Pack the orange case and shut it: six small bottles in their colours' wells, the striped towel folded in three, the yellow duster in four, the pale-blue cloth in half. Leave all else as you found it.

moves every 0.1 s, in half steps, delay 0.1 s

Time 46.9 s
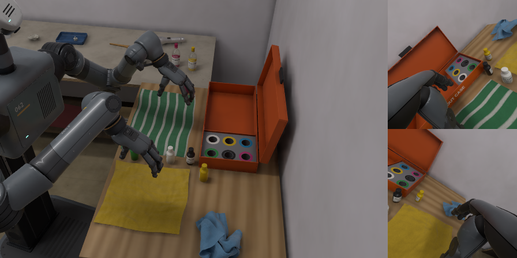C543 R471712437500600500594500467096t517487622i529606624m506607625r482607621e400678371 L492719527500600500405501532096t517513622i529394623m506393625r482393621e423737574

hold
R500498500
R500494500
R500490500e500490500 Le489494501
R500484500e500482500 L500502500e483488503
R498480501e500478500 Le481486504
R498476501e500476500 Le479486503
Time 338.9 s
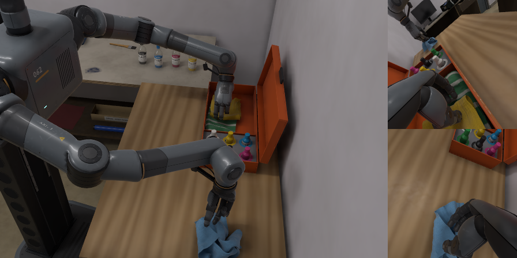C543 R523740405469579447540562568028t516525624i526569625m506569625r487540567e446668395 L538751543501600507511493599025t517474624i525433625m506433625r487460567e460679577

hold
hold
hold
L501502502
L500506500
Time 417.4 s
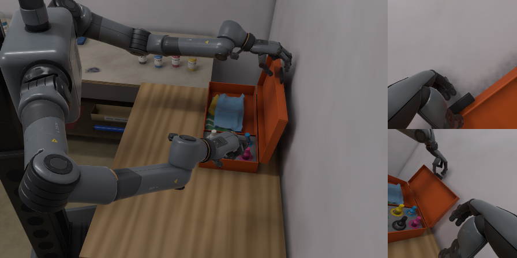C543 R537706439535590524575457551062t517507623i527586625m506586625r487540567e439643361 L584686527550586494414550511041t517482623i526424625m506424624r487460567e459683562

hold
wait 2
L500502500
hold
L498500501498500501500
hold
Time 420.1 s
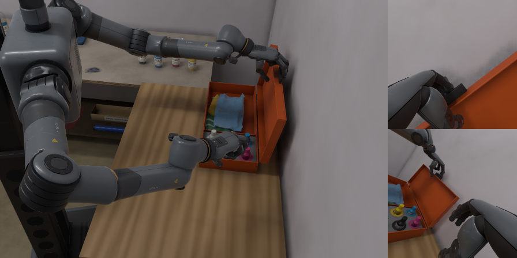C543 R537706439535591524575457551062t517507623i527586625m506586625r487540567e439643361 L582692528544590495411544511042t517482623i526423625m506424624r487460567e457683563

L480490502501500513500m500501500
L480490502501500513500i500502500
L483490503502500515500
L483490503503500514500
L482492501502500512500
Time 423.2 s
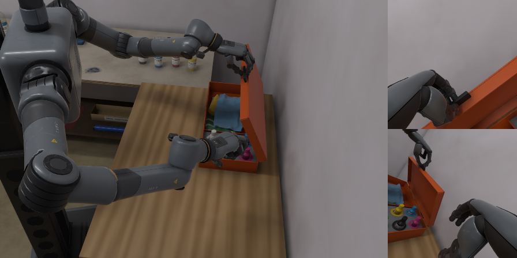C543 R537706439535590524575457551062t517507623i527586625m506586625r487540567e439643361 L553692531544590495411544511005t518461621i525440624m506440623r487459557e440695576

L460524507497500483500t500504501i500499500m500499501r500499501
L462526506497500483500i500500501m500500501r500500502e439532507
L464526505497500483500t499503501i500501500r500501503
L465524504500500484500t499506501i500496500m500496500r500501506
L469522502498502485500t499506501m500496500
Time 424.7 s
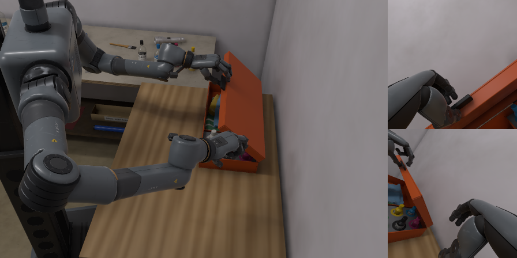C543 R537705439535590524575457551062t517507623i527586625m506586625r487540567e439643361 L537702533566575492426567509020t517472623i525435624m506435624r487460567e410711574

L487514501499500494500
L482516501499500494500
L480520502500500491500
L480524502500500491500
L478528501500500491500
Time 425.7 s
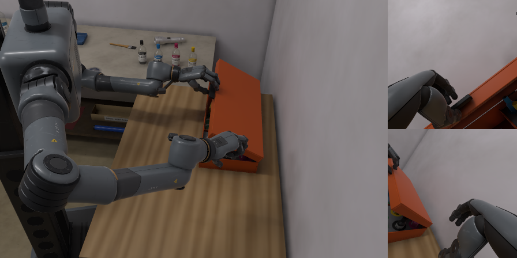C543 R537705439535590524575457551062t517507623i527586625m506586625r487540567e439643361 L528714534577563491437577508020t517472623i525435624m506435624r487460567e391719558

L482532501499500494500t500499500
L484532500499500494500
L487530501499500494500
L487532501499500494500
L489532501499500494500
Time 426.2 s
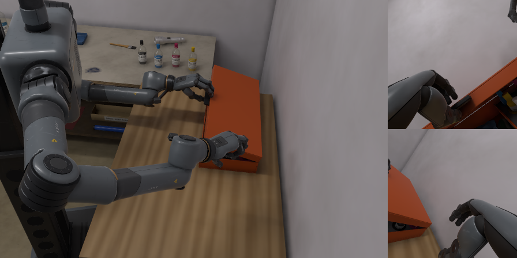C543 R537705439535590524575457551062t517507623i527586625m506586625r487540567e439643361 L524722535580559490442581507020t517472624i525435624m506435624r487460567e384720545

L489530501499500494500t501498500
L491528500500500496500
L493526499501500497500
L494526501501500497500
L494522501498500497500
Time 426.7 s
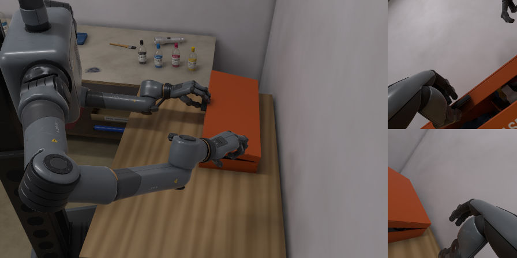C543 R537705439535590524575457551062t517507623i527586625m506586625r487540567e439643361 L522731535583555490446584507019t517471624i525435624m506435624r487460567e382720536

L496520500
L497518499501500497500
L497514499t500499500
L498514501499500498500
L498512501e500500504
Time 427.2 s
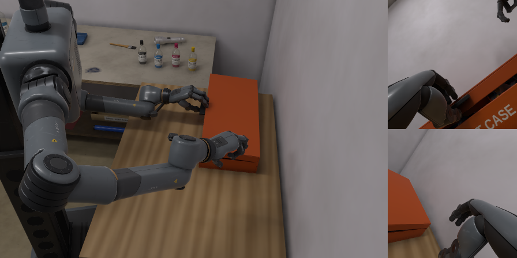C543 R537705439535590524575457551062t517507623i527586625m506586625r487540567e439643361 L521736535585552490448585506019t517471624i525435624m506435624r487460567e382720532

L498510501t499500500e499500507
L498512501500500500500e500500504
L500512500t500501500e502500503
L500512500500500500500t500501500e501500502
L500512500500500500500i500502500m500502500
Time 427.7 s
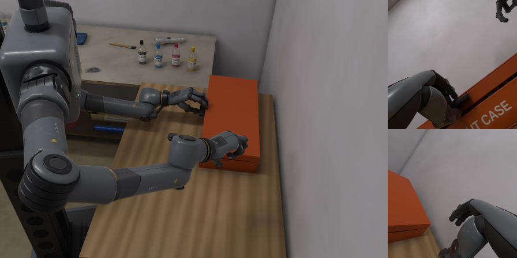C543 R537705439535590524575457551062t517507623i527586625m506586625r487540567e439643361 L520738535585551489449586506020t517471624i525434625m506434625r487460567e382720533

L501510502
Lm500503500
Li500502500
Li500502500
Lm500503499
Li500502500
L503506501
L503510501
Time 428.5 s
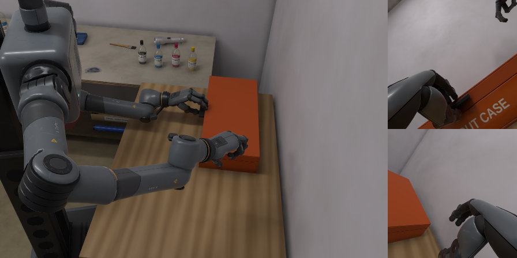C543 R537705439535590524575457551062t517507623i527586625m506586625r487540567e439643361 L520739535586551489450586506019t517471624i525435625m506435625r487460567e383720533

L503512501
L504514500i500501499
L504516500
L505516502
L505516502
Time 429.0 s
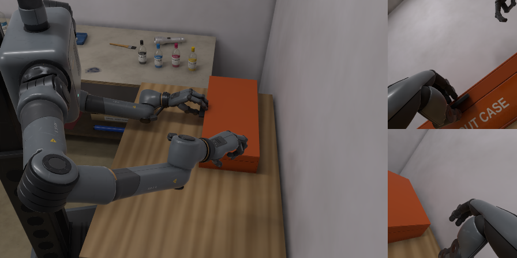C543 R537705439536590524575457551062t517507623i527586625m506586625r487540567e439643361 L521739535586550489451587506020t517471624i525434625m506434625r487460567e383720532

L505516502
Li500503500m500505499
hold
Lm500506499
Rt500498500i500502500m500502500 Lt500503500i500500499m500503499
Rt500493500i501508500m500508500 L503514501t500509500i501494499m500496499
Rt500487500i501512500m500513500 L501514502t500514500i501486500m500489499
Rt500484499i501513500m500516500 L498508501t500517500i502479500m500482499
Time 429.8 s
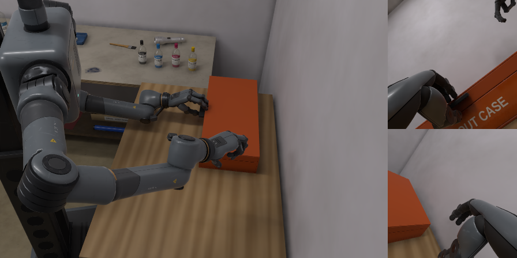C543 R537705439535590524575457551071t517503624i528591625m506591625r487540567e439643361 L520740535586550489450587506030t517476624i526430624m506430624r487460567e383720532

Rt500487498i501510499m500514499 L494500501t500518500i502475499m500477499
Ri501507499m500508500 L491494500500500500500t500518499i502481499m500478499
Ri500505499 L488494502t500515500i501488500m500483500
Rm500501500 L481494504t500517498i501489500m500486501
L477494504501500502500t500512498
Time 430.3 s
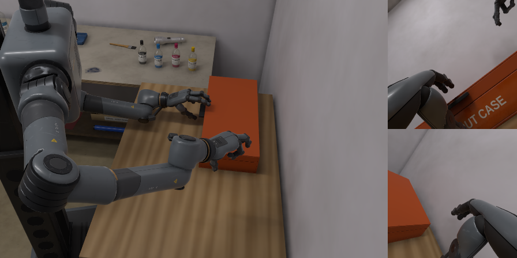C543 R537705439535590524575457551096t517488622i529606624m506607625r487540567e439643361 L518740535585551489449586506086t517503624i528400624m506400624r487460567e381720533

L473494506500500504500
L472494507i500499500
L473492506501500502500
L474490508502500503500
L476478511500500509500
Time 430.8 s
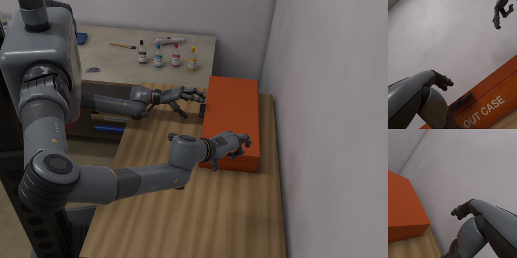C543 R537705439535590524575457551096t517488622i529604624m506607625r487540567e439643361 L511738537584553490447585507096t516512622i529394623m506393624r487460567e374718534

L480468514500500512500
L484456516501500513500
L488450516502502515500
L491446517503502517500
L492446518503500517500
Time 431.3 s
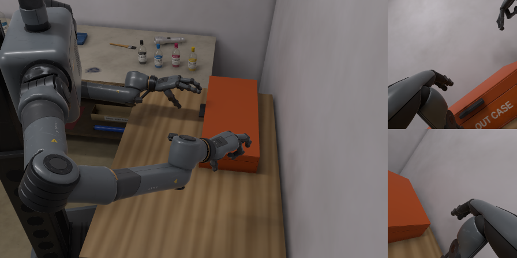C543 R537705439535590524575457551096t517488622i529604624m506607625r487540567e439643361 L506728541577564490437577508096t516513622i529394623m506393624r487460567e367715547

L492446518503500517500
L491446517502500515500e508470587
L491446517502500515500
L493448516503500517500
L494456513502500512500
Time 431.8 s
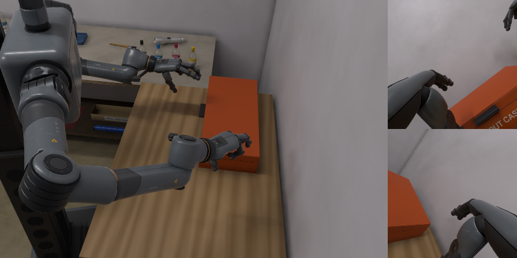C543 R537705439535590524575457551096t517488622i529604624m506607625r487540567e439643361 L503714546566575491426566509096t516513622i529394623m506393624r487460567e368707572

L496470509502500508500
L498484505
L499494503501500502500
hold
hold
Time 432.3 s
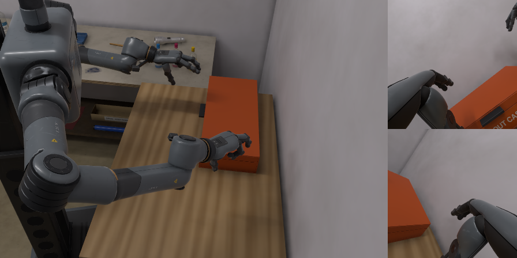C543 R537705439535590524575457551096t517488622i529604624m506607625r487540567e439643361 L502708547561579492422562510096t516513622i529394623m506393624r487460567e371701583

L500500500
hold
hold
hold
hold
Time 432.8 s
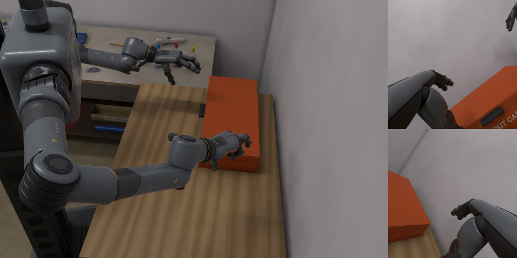C543 R537705439535590524575457551096t517488622i529604624m506607625r487540567e439643361 L502708547561579492422562510096t516513622i529394623m506393624r487460567e371701583

hold
hold
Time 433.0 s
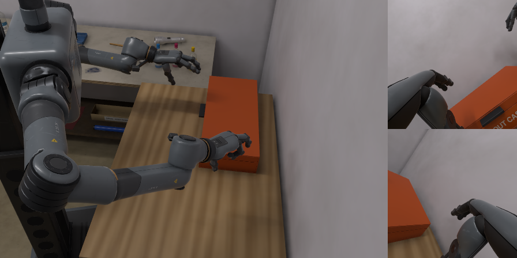C543 R537705439535590524575457551096t517488622i529604624m506607625r487540567e439643361 L502708547561579492422562510096t516513622i529394623m506393624r487460567e371701583

hold
hold
hold
hold
hold
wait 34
done
